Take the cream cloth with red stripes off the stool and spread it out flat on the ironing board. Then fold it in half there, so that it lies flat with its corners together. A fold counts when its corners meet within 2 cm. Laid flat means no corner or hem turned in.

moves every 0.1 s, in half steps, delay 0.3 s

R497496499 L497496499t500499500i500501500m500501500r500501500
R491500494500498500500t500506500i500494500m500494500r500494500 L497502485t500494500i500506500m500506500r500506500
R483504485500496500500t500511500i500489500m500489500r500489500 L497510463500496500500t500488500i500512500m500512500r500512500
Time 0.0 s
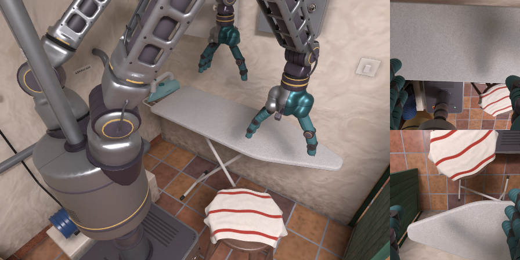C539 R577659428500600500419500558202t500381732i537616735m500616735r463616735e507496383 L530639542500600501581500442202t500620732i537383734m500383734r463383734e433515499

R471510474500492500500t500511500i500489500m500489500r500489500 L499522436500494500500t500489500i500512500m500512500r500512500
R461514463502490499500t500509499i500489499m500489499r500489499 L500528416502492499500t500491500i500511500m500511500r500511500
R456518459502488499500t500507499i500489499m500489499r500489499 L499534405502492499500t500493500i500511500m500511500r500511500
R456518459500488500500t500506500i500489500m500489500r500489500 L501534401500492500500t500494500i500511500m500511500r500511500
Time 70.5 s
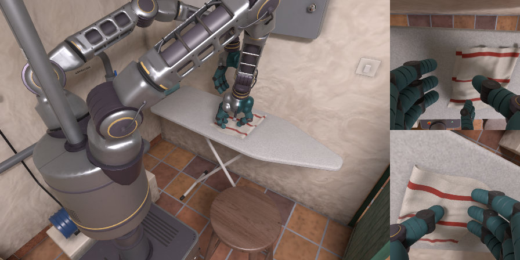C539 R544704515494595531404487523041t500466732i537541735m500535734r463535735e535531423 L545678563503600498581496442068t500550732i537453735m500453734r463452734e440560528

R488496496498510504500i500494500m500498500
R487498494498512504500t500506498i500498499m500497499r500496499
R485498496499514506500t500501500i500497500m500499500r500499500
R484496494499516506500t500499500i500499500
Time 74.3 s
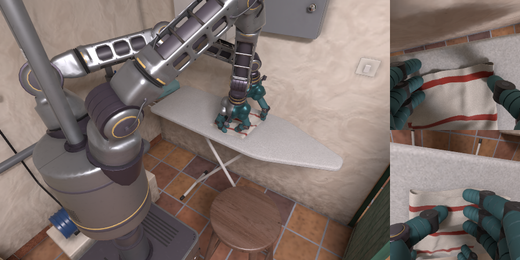C539 R543708510500595531412486545038t500468731i537531734m500534734r463534735e528527432 L576708547514597520567506426131t500581732i537422735m500422735r463422734e462582506

R510504493499494496500t500473501i500506500m500506500
R510504493t500479501i500495500
R508504494501498497500t500490502i500500501m500499500r500499500 Lt500499500r500498500
R508504494499498498500t500509501i500499500m500495499r500495499
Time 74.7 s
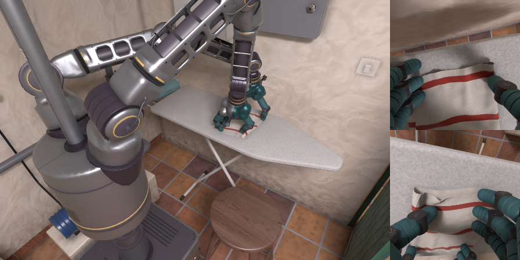C539 R545708509503595531410489542079t500443730i537559734m500550734r463550735e526526434 L575707547513597520567506426131t500582731i537422735m500422735r463423735e462583506

R507504496500496500500t500521499i500496500m500492499r500491499
R506504494t500524497i500493499m500491498r500490498 Lt500499501r500498500
R504504495502498499500t500520497i500490499m500492499r500492499
Rt500511499i500489499m500493500r500493499 L496502501r500498500
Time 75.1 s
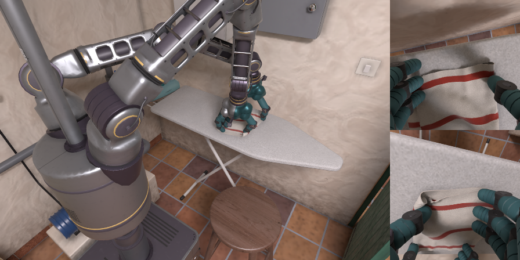C539 R547708508504595530409491540074t500444731i537557734m500546734r463546734e526526434 L576707547513597520567506426131t500581731i537422735m500422735r463422735e462583506

R501498497t500501501i500491500m500496501r500497500
R499474498t500494502i500493500m500499501r500499501
R494448502501500497500t500491503i500497501m500502501r500501502 Lr500498500
R469440511500504500500i500499501m500501501
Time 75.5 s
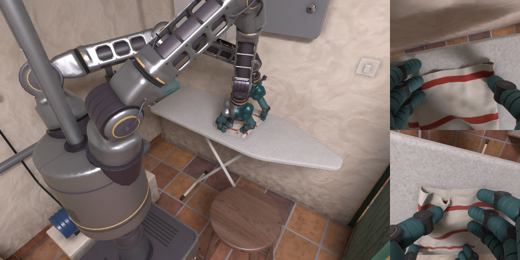C539 R547709508503595531409490540047t500462729i537552734m500537733r463537733e528527432 L576707547513597520567506426131t500581732i537422735m500422735r463422735e462583506

R443454519499510503500t500492502m500510501r500510501
R426472525498512504500t500492501i500502500m500512500r500513500
R421480529498512504500r500511500
R420484524496512505500m500505500
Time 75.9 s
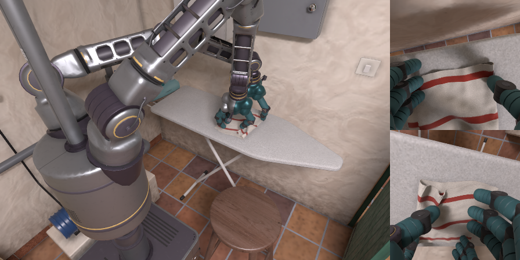C539 R542699510503595531410489543058t500453732i537548735m500540734r463539735e522518431 L576707547513597520567506426130t500580732i537422735m500422735r463421734e462583506

R424484524499512506500
R436486519499510506500
R452488515498508504500
R474492508
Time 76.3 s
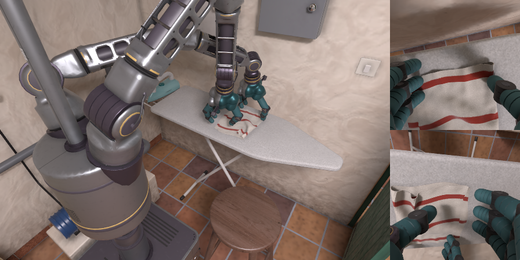C539 R526696515503595531415486551074t500448732i537550734m500550734r463550735e510512441 L576707547513597519566506426130t500581732i537422735m500422735r463422734e462583506

Lt500501500
hold
R499498498
hold
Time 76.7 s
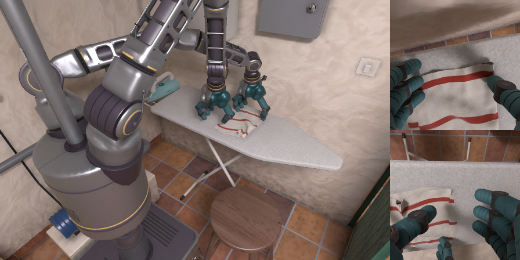C539 R520695517503595530418485555074t500447732i537550734m500550735r463550735e505510445 L576707547513597520567506426130t500581732i537422735m500422735r463422734e462583506

hold
R517498496499504498500t500494500i500505500m500505500r500505500
R538498492498510497500t500489500i500511500m500511500r500511500
R551500490496512498500t500484500i500515500m500516500r500516500
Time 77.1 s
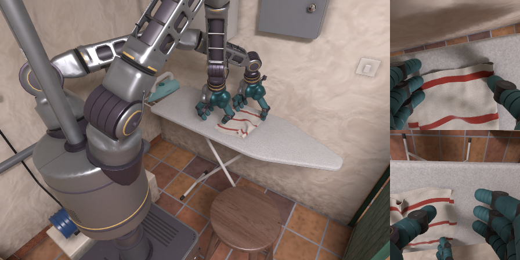C539 R520695517502595530417485554074t500447732i537550734m500550735r463550735e506511445 L576707547513597520567506426131t500581732i537422735m500422735r463422734e462583506

R556500487496514498500t500486500i500513500m500514500r500514500
R559500487495514496500
R559500487494514494500 Lr500499501
R557502491494514494500m500501500r500501500 Lt500500499
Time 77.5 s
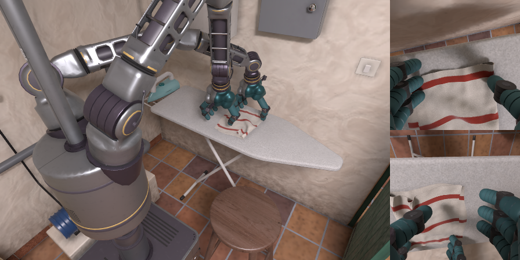C539 R530695515506596527422487561102t500434732i537564735m500565735r463565735e507512444 L576707547513597520567506426131t500581732i537422735m500422735r463422734e462583506

R551506490495514496500
R539514491498510497500
R524522493498506497500
R511526498498504497500 Lr500499500
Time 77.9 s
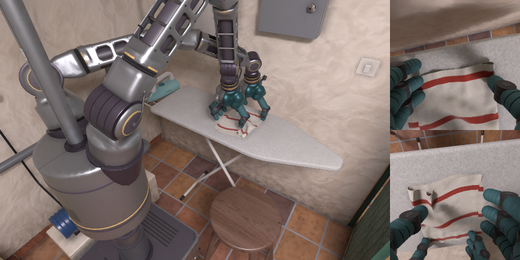C539 R542697513510597522428491569109t500430732i537567734m500568735r463568735e509514445 L576707547513597520567506426131t500581731i537422735m500422735r463422735e462583506

R503526501 Lt500500501
R497526499
R497526499
R497526499
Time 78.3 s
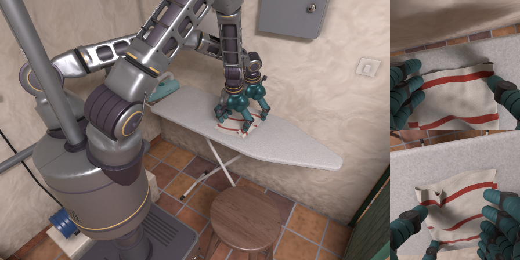C539 R547702512511597520431493572110t500430732i537567734m500568735r463568735e510518449 L576708547513597520567507426131t500581731i537422735m500422735r463422735e462583506

R497524499
R497514499
hold
Lr500499500
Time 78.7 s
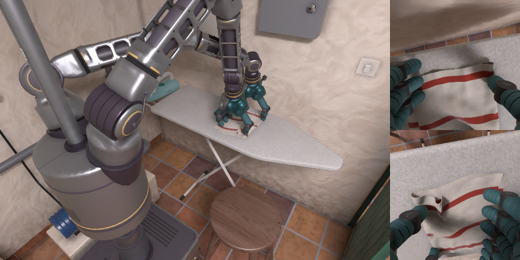C539 R547708512512597521431493572110t500430732i537567734m500568735r463568735e511522453 L576707547513597520567506426131t500581732i537422735m500422735r463422735e462583506

hold
Rt500497500i500504500m500503500r500503500 Lt500503500i500497500m500497500r500495500
R494502502t500490500i500511500m500508500r500508500 L494502502t500509500i500492500m500492500r500490500
R491502504502498499500t500484500i500517500m500512500r500512500 L492502503t500510500r500488500
R489502505t500483500i500515500 L491502504t500510500r500490499
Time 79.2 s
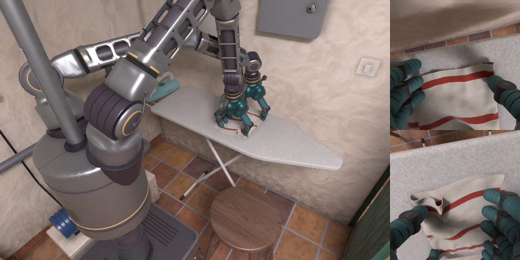C539 R547709512513597520431494572110t500429732i537567734m500568735r463568735e510522454 L576707547513597520567506426131t500581732i537422735m500422735r463422735e462583506

R489502505t500485500i500506500 L491502504t500508500r500493499
R491502501500500500500t500489499 L492502503t500505499
R491502501 L492500503
Ri500499500 Lr500499500
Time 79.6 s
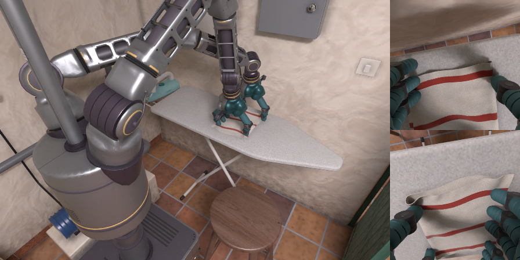C539 R545709513513597520430495571134t500417732i537583734m500579735r463579735e508522457 L575708548514597520567505426147t500590732i537415735m500415735r463411734e461582507

Rt500502500 Lt500501500r500501500
Rt500504501
Rt500506501 L496500501t500498501
Rt500507501i500499501 Lt500493501i500501500m500502500r500503501
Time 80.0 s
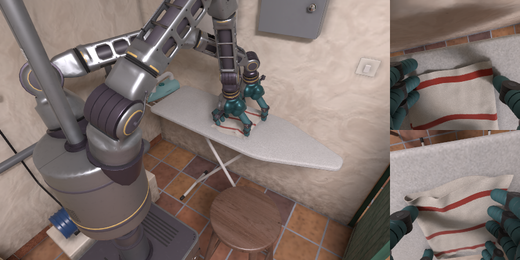C539 R544709514513597520430495571141t500410731i537582734m500580735r463580735e508522457 L574708548514597520567505426150t500593731i537415735m500415735r463410734e461581508

Rt500507501 Lt500490501i500503500m500503500r500504501
R494502499500498500500t500507501 Lt500488501i500504500m500504500r500506501
Rt500506500i500499500
L494502499t500494500
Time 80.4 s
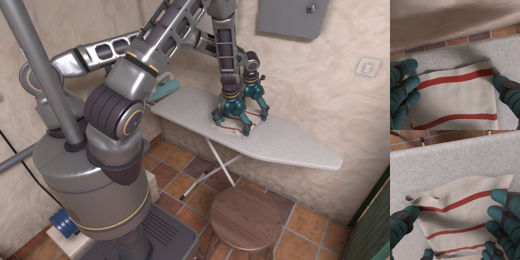C539 R544709514513597520430495571137t500414732i537581735m500580735r463580735e507522457 L574708548514597519567505426146t500590732i537415735m500416735r463411734e461581508

Rt500505500i500498500 Lt500498500r500502500
hold
Lr500502500
Lt500501500
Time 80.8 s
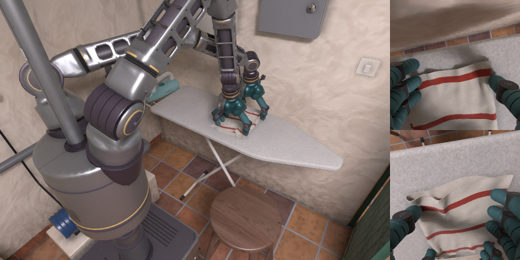C539 R544709514513597520430495571133t500418732i537581734m500580735r463580735e507522457 L574707548514597520566505425137t500584732i537418735m500418735r463414735e461581508

R497502495500498500500 L494498499498498497500
R499502491500496500500t500502500i500498500 L492494498496496493500
R501502490502494499500 L492494496496494493500
R502502489502492499500 L493496493497494495500t500501500
R502502489t500499501i500497501
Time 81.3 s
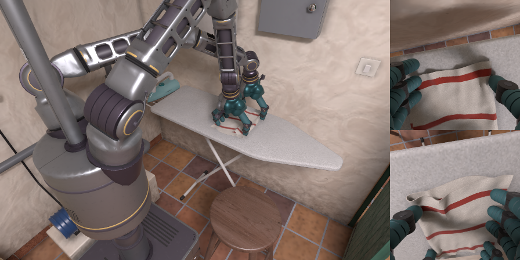C539 R544709513513597520429495570132t500419732i537581734m500580735r463580735e508522457 L574707549516597519567503426138t500584732i537418735m500418735r463414734e460579509

Ri500496501
Rt500497501
R498502497t500496500
Rt500495500
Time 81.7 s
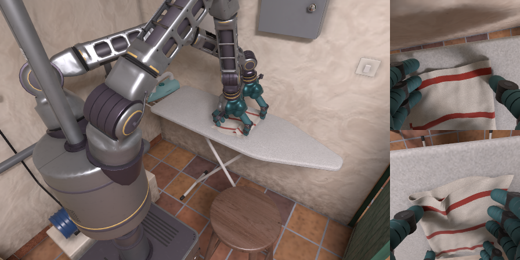C539 R545709512513597521427495568130t500421732i537582735m500580735r463580735e509522455 L574707548517597518569502428138t500584732i537418735m500418735r463414734e459577510

Ri500496500 L498500497499498498500
Rt500495500
hold
R498498497t500495499 L496494498
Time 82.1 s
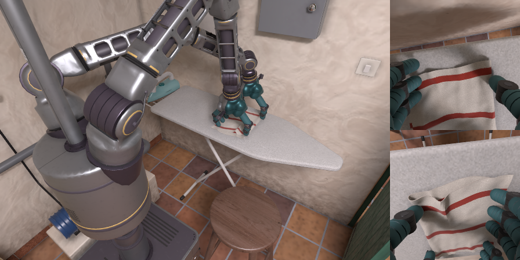C539 R545709512513597521427495568132t500419732i537581735m500580735r463580735e509522455 L574707548516597518569502428138t500585732i537418735m500418735r463414734e459577510

R498480497 L496476498
R498458497 L496454498
R497432499498498501500t500501500i500501500 L494430499497498499500
R492422498495498503500t500502500i500502500 L487420499494498502500t500504500i500496500m500496500r500499500
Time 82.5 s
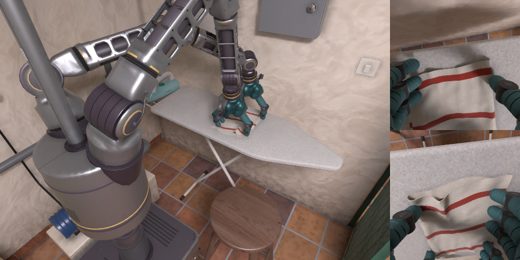C539 R545708512512597521427495568136t500415732i537578735m500580735r463580735e509521454 L574706548516597518570502428138t500585732i537418735m500418735r463415734e459576510

R488414501489494509500t500503500e515470440 L475416502486494507500
R484410501484492513500i500502500e521478438 L462416504479488512500
R485410503481490518500e525490447 L454418507476486514500
R483418499481490518500e521500467 L453424502476488514500
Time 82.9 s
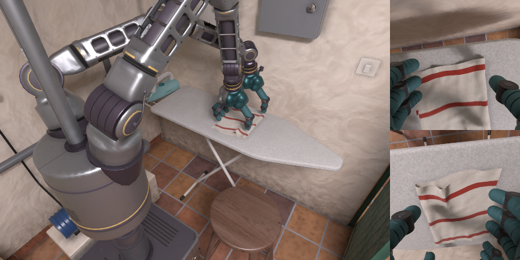C539 R544693511510598518425495567136t500416732i537579735m500580735r463580735e508512444 L571691548515598515571500430143t500587732i537416735m500416735r463415735e455567512

R486436500484492515500 L461440502479490512500
R490454499488496510500 L471460500482492509500
R493476500493498507500 L483480499
hold
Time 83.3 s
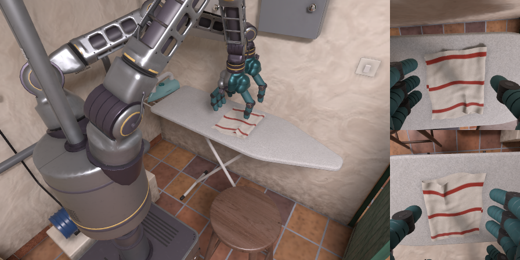C539 R541677511499600506421496562135t500417732i537580735m500580735r463580735e510508435 L563676548507600501577495437145t500588732i537415735m500415735r463415735e452564516

hold
R496498498 L496498498
hold
hold
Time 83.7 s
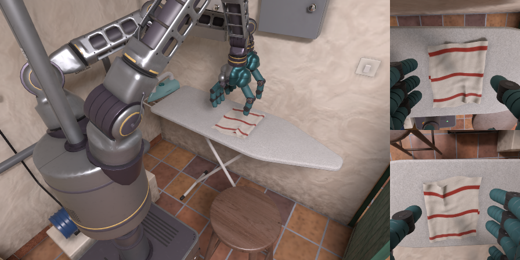C539 R540674511496600503421495561135t500417732i537580735m500580735r463580735e510509435 L561674548505600497579494439145t500588732i537415735m500415735r463415735e452566516

L494496499
hold
L494496499
R497496499
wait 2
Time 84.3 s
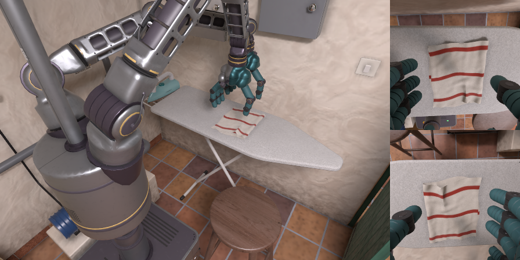C539 R540674511496600503421495561135t500417732i537580735m500580735r463580735e511509435 L561674548504600497579495439145t500588732i537415735m500415735r463415735e452566516

R498510501502502496500 L500508500503500498500
R500530500505504489500 L511530502507502493500
R502556499508506480500 L521554503513504487500e499516510
R504572499511506473500 L529570505517506482500e498514511
R503576501510506472500 L532574505517506479500
R501570502510506472500e434520604 L529568505516504480500
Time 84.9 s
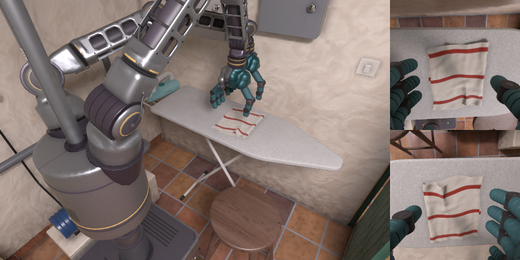C539 R541679511500600505422497563135t500417732i537580735m500580735r463580735e509509438 L563679549507600500578494438145t500588732i537415735m500415735r463415735e452567517

R500560500509506477500 L524558503514504481500
R496552498506504484500 L516550502510502486500
R497542499502502489500 L507544500508502490500
R497536499500500493500 L502536499
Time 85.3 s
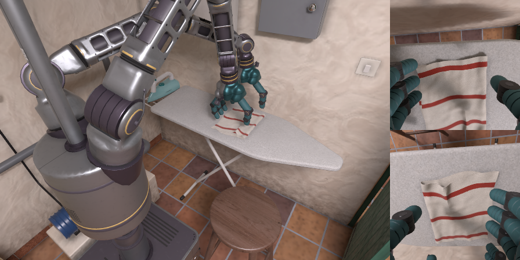C539 R543695512518598512426506567135t500417732i537580735m500580735r463580735e498513456 L571694550519598510575492434145t500588732i537415735m500415735r463415735e452569517

R497528499 L499528498
R499514498 L497512499
hold
hold
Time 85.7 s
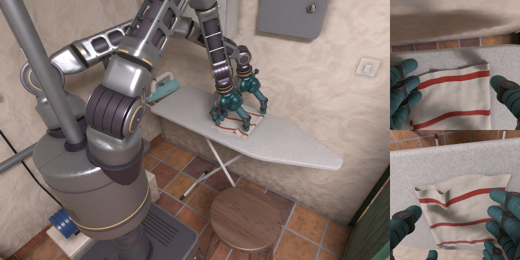C539 R544704512524596514427508568135t500417732i537580735m500580735r463580735e490519469 L573704551524596513573491433145t500588732i537415735m500415735r463415735e454572516

L496502501
Lr500499501
Lr500498501
R502500503 L499502503
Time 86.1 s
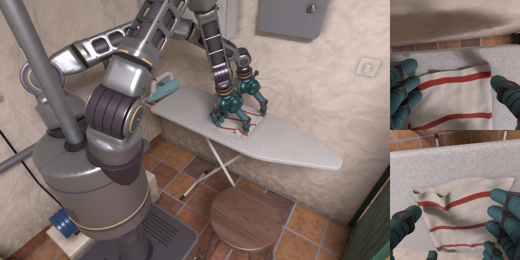C539 R544705512524596514427508568135t500417732i537580735m500580735r463580735e490519469 L573704551523596514574492433145t500588732i537415735m500415735r463415734e454572516

R506498506 L502502506r500497500
R509498506 L503502508
R506500506 L503502508
L499502506
R501492502 L498496504
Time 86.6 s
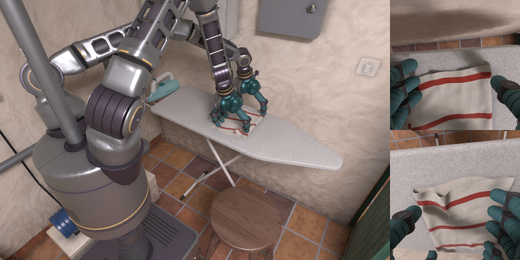C539 R545705513524596514427508568135t500417732i537581735m500580735r463580735e492519468 L574704551523596514574492433145t500588732i537415735m500415735r463414735e455574516

R500476500 L497478502
R496456501 L494456502499500498500
R492434498498498504500 L486432497497500502500r500501500
R491424497495496511500 L479422490492498506500
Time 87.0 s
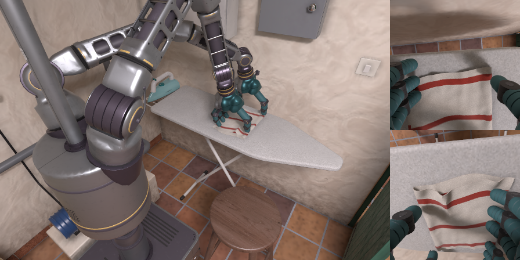C539 R546705513524596514427508568135t500417732i537581735m500580735r463580735e492518467 L574704552523596514574492433145t500588732i537415735m500415735r463413735e454574516

R493424493492496517500e586478390 L473424489488496510500e494498509
R489428495491494523500e582494400 L466430489483496518500
R486430497490492528500e577504410 L460434490482496519500
R485430496490492528500e567510424 L459432489482496519500
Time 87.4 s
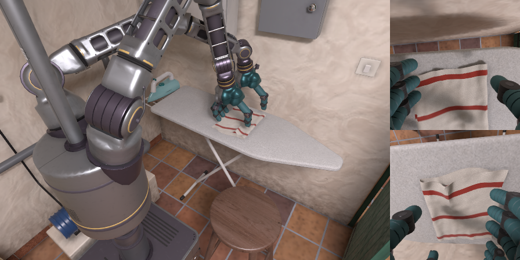C539 R544692513520597512426507566135t500417732i537581735m500580735r463580735e500510451 L571691551521597512575492434145t500588732i537415735m500415735r463413735e451565517

R485438496493494526500e551514447 L463442488484496515500
R488454496494496521500e537516469 L472456490487496513500
R492474498 L482476495492498510500
L492490496
